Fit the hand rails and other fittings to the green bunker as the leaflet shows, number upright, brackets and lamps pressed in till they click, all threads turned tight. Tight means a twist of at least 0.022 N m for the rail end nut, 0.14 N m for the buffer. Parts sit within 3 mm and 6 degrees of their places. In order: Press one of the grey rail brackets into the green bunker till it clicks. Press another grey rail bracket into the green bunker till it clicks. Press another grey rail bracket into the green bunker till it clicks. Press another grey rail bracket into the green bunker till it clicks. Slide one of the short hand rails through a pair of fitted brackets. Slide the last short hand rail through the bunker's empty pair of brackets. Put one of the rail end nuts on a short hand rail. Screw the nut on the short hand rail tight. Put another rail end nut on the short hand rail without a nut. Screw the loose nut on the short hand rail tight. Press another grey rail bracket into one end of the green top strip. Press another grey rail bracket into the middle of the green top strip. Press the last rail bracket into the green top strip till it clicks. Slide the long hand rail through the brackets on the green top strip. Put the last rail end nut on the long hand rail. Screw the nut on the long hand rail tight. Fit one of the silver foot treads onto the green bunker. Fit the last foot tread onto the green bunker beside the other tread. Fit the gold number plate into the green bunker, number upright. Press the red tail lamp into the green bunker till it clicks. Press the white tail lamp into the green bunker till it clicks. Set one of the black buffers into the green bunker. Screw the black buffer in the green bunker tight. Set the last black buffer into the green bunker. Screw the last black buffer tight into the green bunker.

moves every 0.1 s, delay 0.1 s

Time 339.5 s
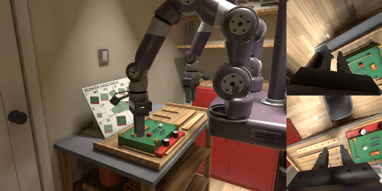C514 R563576516499600501434500425038e595461496 L496581426500600500472500596022e536467413

hold
hold
hold
hold
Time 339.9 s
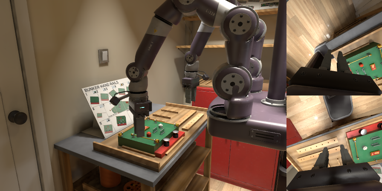C514 R563576516499600501434500425038e595461496 L496581426500600500472500596022e536467413

done
